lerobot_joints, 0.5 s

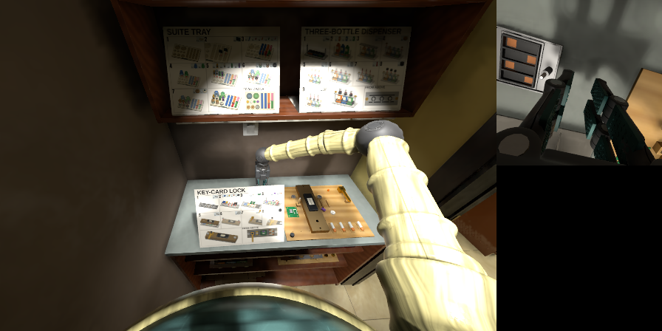R joints 97 26 52 84 -78 -57 -127, 825 -116 89, 1 0 -100, 0 -100 0, 26. Torso joints 838. Base. Camera 135 -5 845, 76 -3 -65, -5 -100 0
{"j1.pos": 97.4, "j2.pos": 25.5, "j3.pos": 52.5, "j4.pos": 84.3, "j5.pos": -78.4, "j6.pos": -56.6, "j7.pos": -126.9, "grip.pos": 23, "t1.pos": 838.0, "forward.pos": 0.0, "left.pos": 0.0, "turn_left.pos": 0.0}

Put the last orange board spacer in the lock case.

{"j1.pos": 98.5, "j2.pos": 35.5, "j3.pos": 50.6, "j4.pos": 86.1, "j5.pos": -79.2, "j6.pos": -56.4, "j7.pos": -135.1, "grip.pos": 23, "t1.pos": 837.8, "forward.pos": -0.1, "left.pos": 0.0, "turn_left.pos": 0.0}
